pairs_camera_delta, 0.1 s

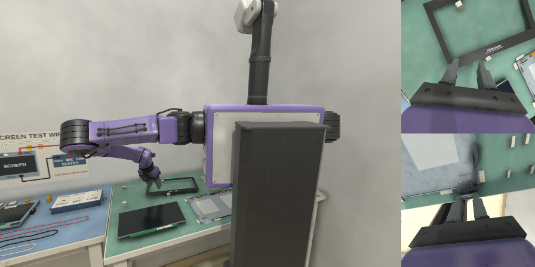R 249 345 843, 0 98 21, 93 -8 36, 25. L -241 270 958, 13 80 58, 95 7 -31, 44. Base. Camera 538, 1 -98 -21

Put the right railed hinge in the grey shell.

R: position x=-3 y=+1 z=+10 rotation rx=-0.3 ry=-0.6 rz=+0.3 grip=-10 | L: position x=+0 y=+0 z=+0 | base forward=+0 left=+0 turn_left=+0.0
